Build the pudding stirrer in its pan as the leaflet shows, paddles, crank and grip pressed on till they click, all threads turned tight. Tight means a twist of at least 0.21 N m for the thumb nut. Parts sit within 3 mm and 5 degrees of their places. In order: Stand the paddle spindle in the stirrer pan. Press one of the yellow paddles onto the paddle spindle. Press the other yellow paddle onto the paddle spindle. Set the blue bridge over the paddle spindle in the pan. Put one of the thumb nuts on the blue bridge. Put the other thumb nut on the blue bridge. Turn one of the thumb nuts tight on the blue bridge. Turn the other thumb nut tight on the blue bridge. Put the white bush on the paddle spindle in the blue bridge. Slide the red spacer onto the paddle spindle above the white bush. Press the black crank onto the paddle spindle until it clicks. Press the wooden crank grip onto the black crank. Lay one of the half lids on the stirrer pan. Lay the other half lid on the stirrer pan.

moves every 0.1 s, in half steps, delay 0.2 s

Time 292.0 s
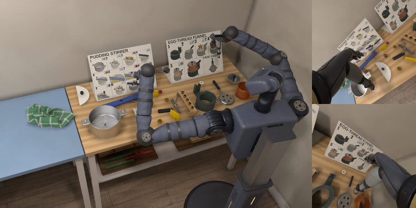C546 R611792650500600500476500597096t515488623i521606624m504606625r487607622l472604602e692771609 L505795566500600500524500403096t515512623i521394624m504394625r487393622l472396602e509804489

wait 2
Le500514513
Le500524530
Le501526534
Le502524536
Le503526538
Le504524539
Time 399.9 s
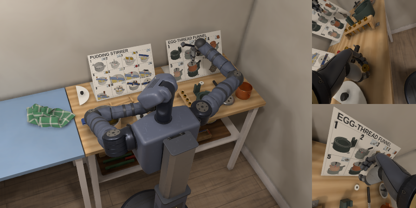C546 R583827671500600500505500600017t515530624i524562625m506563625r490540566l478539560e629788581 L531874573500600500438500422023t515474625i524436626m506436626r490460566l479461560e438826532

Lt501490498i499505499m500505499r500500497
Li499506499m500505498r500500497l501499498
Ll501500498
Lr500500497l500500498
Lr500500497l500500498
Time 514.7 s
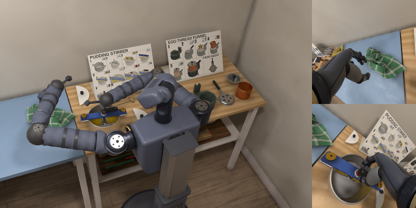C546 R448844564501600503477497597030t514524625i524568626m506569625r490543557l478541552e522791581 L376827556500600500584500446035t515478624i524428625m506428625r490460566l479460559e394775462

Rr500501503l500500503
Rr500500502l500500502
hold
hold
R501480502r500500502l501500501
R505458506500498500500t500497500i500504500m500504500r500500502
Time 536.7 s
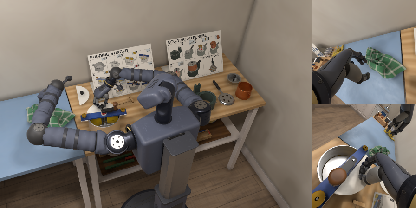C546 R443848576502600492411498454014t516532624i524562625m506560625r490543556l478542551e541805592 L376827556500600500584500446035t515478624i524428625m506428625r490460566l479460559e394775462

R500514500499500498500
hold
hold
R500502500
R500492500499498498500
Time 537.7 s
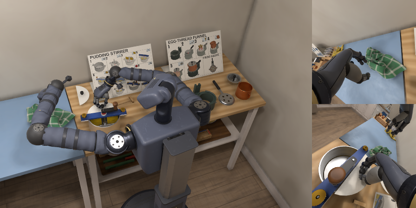C546 R444848576504599489412499453014t515532624i524562626m506561626r490543556l478542551e541806592 L376827556500600500584500446035t515478624i524428625m506428625r490460566l479460559e394775462

R496504498
R499506498
R502506499
hold
hold
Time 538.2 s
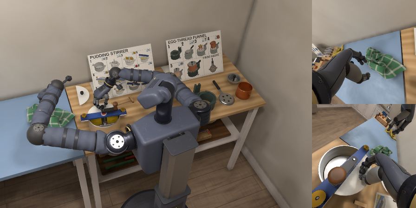C546 R444850576504599489412498453014t515532624i524562626m506561625r490543556l478542551e540806592 L376827556500600500584500446035t515478624i524428625m506428625r490460566l479460559e394775462

R502496499
R503486500
R504486502498500501500
R505494504
R504502502497500500500
R502504499e503496500
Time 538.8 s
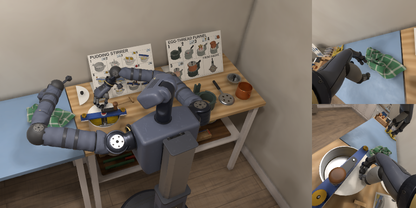C546 R444848576504599488412498453014t515532624i524562626m506561626r490543556l478542551e541806592 L376827557500600500584500446035t515478624i524428625m506428625r490460566l479460559e394775462

R499506496
R498504497
R499506498
R500508500
hold
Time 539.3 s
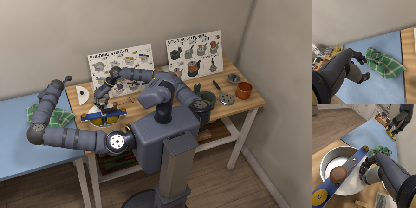C546 R444849576504599487412498453014t515532624i524562626m506561626r490543556l478542551e541806592 L376827557500600500584500446035t515478624i524428625m506428625r490460566l479460559e394775462

hold
hold
R502492499
R500484500
R498486501497500500500
R497496502
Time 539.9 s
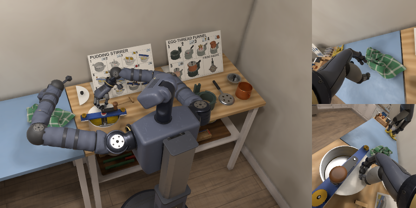C546 R444849576504599487412498453014t516532624i524562626m506561626r490543556l478542551e541805592 L376827557500600500584500446035t515478624i524428625m506428625r490460566l479460559e394775462

R498504501497500500500
R500506497
R499504496
R498504497
R499506498
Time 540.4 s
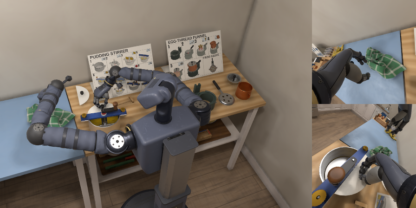C546 R444849576505599485412497453014t515532624i524562626m506561626r490543556l478542551e540806591 L376827557500600500584500446035t515478624i524428625m506428625r490460566l479460559e394775462

R500506500
R500504500
hold
hold
Rt500505499i499497499m500498500
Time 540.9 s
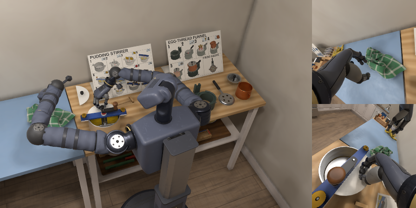C546 R443850576505599485412497453016t516531625i524563626m506561626r490543556l478542551e540807591 L376827556500600500584500446035t515478624i524428625m506428625r490460566l479460559e394775462

Rt500499500i500499500m500499500
Rt500498500i500502500m500501500
Rt500497500i500503500m500503500
Rt500497500i500504500m500505500
Rt500496500i500504500m500506500r500499502l500499501
Rt500498500i500502500m500504500r500497503l501498505
Rr500498506l500499503
Rl501498505
Rm500499500r500500503l501499504
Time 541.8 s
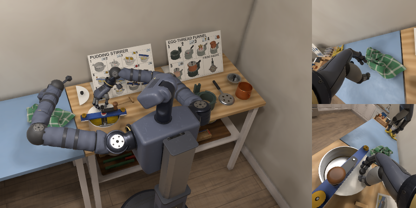C546 R444850576505599485412497453026t515527625i524567626m506567626r490541559l478541554e540807591 L376827556500600500584500446035t515478624i524428625m506428625r490460566l479460559e394775462

Rr500500502
Rr500500502l500500502
Rr500500502l500500502
Rr500500502
Rr500500502
R503490500 L503498508t500498500i499502500m500501500
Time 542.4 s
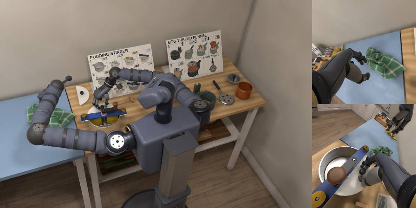C546 R443850576505599485412497453025t515527625i524567626m506566626r490540565l479539560e540807591 L376827556500600500584500446035t515478624i524428625m506428625r490460566l479460559e394775462

R504472502 L509498518500502500500t501492499i499505499m500504499r500499498l500500499
R518454511501508502500 L515506536500506500500t500497500i500502500m500501500r500499500l500501500
R541444525503518500500 L523522558500508500500t501491498i500505499m500505499r500500498l500500498
R564450540503528500500e581460535 L532534576501510502500t500503501i500498501m500500501r500500501l500500501
R581468549504534502500e602468534 L535538584501512502500
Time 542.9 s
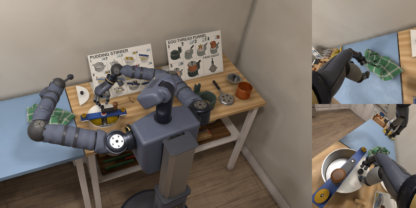C546 R448841578503599487409498459025t515527625i524567626m506566626r490540566l479539560e546802595 L379829564501600500582499442027t515473624i524432625m506431625r490459565l479461559e394773469

R589480553506538501500 L535538584500514500500
R589484553504538499500 L534538582500514500500i500499500m500499500e516502582
R588484552504538499500 L532540581501512502500e521506582
R588484552506538498500 L532542583501512502500e524518582
R588484552505540496500 L533542585502512499500e528522581
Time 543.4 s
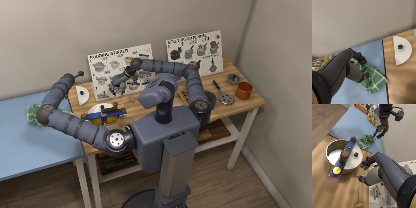C546 R471834593498600491400498494025t515527625i524567626m506566626r490540566l479539560e575795601 L388840588500600499574500433031t515476625i523430626m506430625r490459566l478461560e398774492

R587484553505540496500 L532540583502512499500
R587486553505538496500 L531540582501512502500
R587484553505538496500 L534540582501512502500
R585484551505538496500 L532538581501512502500
R581486549505536496500 L529536576501512502500
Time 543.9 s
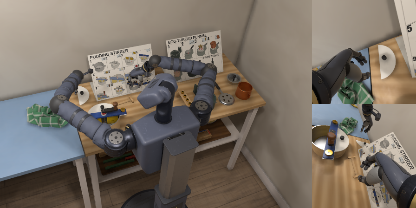C546 R496830608498600497405499531025t515527625i524567626m506566626r490540566l479539560e600791597 L398852611500600499566499425031t515476625i523430626m506430625r490459566l478461560e408782514

R568488542503530498500e553486478 L521536559503510500500
R550490530503522498500 L512534533
R528494517502512496500 L502524513501502502500
R509496506500504497500 L498510504
hold
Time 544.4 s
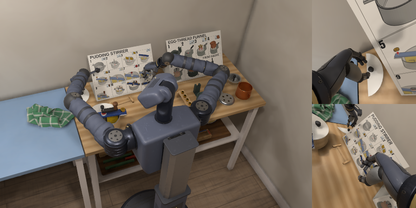C546 R513827618500600500416500554025t515527625i524567626m506566626r490540566l479539560e612789592 L403861624500600500560500420031t515476625i523430626m506430625r490459566l478461560e418791526

hold
hold
hold
L500518500
L503536500
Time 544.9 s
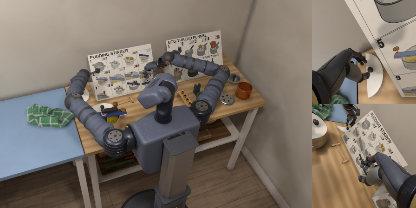C546 R513827618500600500416500554025t515527625i524567626m506566626r490540566l479539560e612789592 L403861624499600500560500420031t515476625i523430626m506430625r490459566l478461560e418792527

L503540500e508520507
L500534500e509512508
L500520500
hold
L502500499
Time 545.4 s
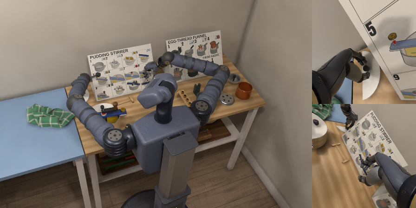C546 R513827618500600500416500554025t515527625i524567626m506566626r490540566l479539560e612789592 L403870625499600500560500420031t515476625i523430626m506430625r490459566l478461560e420796528

Lt500495500i500505500m500504500
Lt500494500i500506500m500505500
Lt500494500i500506500m500505500
Lt500495500i500506500m500505500
Lt500495500i500506500m500505500
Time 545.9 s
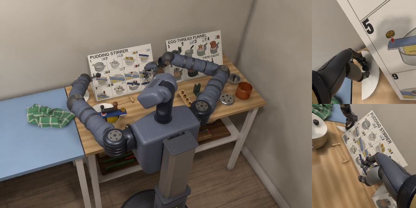C546 R513827618500600500416500554025t515527625i524567626m506566626r490540566l479539560e612789592 L403870625499600500560500420021t515471625i523435626m506435625r490459566l478461560e420796528

Lt500495500i500506500m500505500
Lt500497499i500502499m500501499
Lt500492497i500503498m500502498r500500499l501500499
Lt501488496i499505498m500504498r500500497l501500497
Lt500492498i499503499m500503499
Li499504499m500504499r500500497
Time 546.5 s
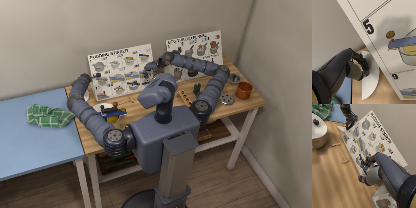C546 R513827618500600500416500554025t515527625i524567626m506566626r490540566l479539560e612789592 L403870625499600500560500420015t515468625i524439625m506437625r490459566l479461559e420796528

Lr500500497l500500498
Lt501493498l500500498
hold
Lr500500497l500499498
L500496500
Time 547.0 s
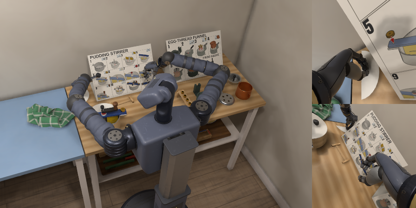C546 R513827618500600500416500554025t515527625i524567626m506566626r490540566l479539560e612789592 L403870625499600500560500420015t515468624i524439626m507437625r490460561l479461555e420796528

L500478500
L500456500r500499499l500499498
L500428500
L499404498
L499392498t501491498r500499499e490446487
L502392499499502498500t501490497i499505498m499505498e497444490
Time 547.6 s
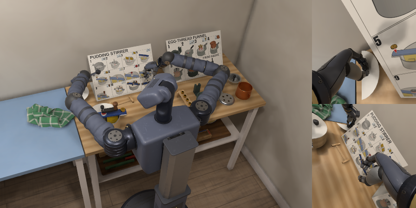C546 R513827618500600500416500554025t515527625i524567626m506566626r490540566l479539560e612789592 L403858625499600500560500420015t515468624i524439626m507437625r490459558l478459552e417788526

L504392495499504498500r500499498l500500499e496448488
L509398486500508500500e489450478
L526430458500526500500m500505498r499499499e465456446
L546462428500546497500e442470416
L555482409500556497500e437488405
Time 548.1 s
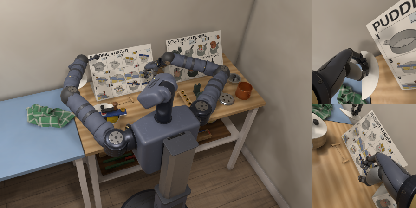C546 R513827618500600500416500554025t515527625i524567626m506566626r490540566l479539560e612789592 L405830622499600500555500416014t516467624i524439625m506438625r490458556l478459551e413774518

L557490405500558500500e445500406
L558494407500558500500e454508412
L562496409499560498500e463512420
L562494409498560497500e471516427
L558494407498560497500e477516432
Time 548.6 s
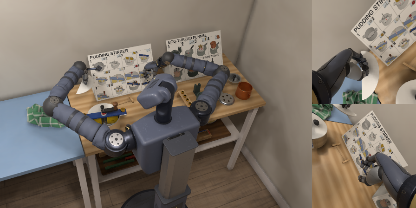C546 R512827618500600500416500554025t515527625i524567626m506566626r490540566l479539560e612789592 L420825598499600501505501400014t516467624i524440625m506438625r490457556l478459551e399773494

L558494407499560498500
L559494409499558498500
L559496409498558497500
L559496409498560497500
L558500410499558498500e495510464
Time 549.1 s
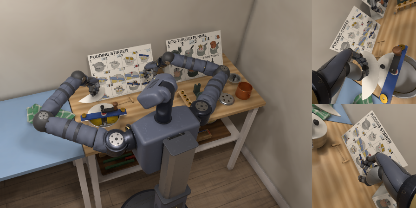C546 R513827618500600500416500554025t515527625i524567626m506566626r490540566l479539560e612789592 L437823572500600500451500413014t516467624i524440625m506438625r490457556l478459551e394778477

L554508418499554498500
L537532443499536498500
L519560471496518498500
L507574490496508498500
L502574499
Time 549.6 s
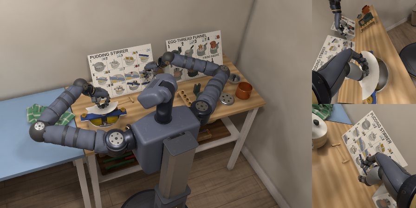C546 R513827618500600500416500554025t515527625i524567626m506566626r490540566l479539560e612789592 L450828552500600500419501442014t516468624i524440625m506438625r490457556l478459551e393783470

L500562500
L502546499
L502524499
hold
hold
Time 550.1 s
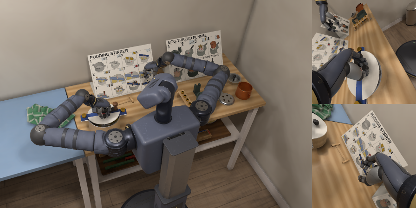C546 R513827618500600500416500554025t515527625i524567626m506566626r490540566l479539560e612789592 L450844551501600499417500444014t516468624i524440625m506438625r490457556l478459551e392788471

hold
L500500497503504500500
L499502496504508502500
L500508497e500496500
L502514499
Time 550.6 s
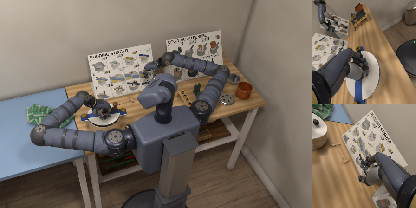C546 R513827618500600500416500554025t515527625i524567626m506566626r490540566l479539560e612789592 L450845551500600500416500446014t516468624i524440625m506438625r490457556l478459551e392789470

L500514500
L500510503
hold
L504504502
L503506500
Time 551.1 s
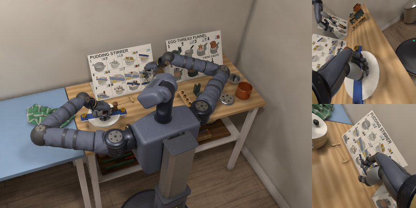C546 R513827618500600500416500554025t515527625i524567626m506566626r490540566l479539560e612789592 L450848551500600500415500447014t516468624i524440625m506438625r490457556l478459551e392789471

L500506500
hold
hold
hold
L500500500t500495499i499502500m500503499
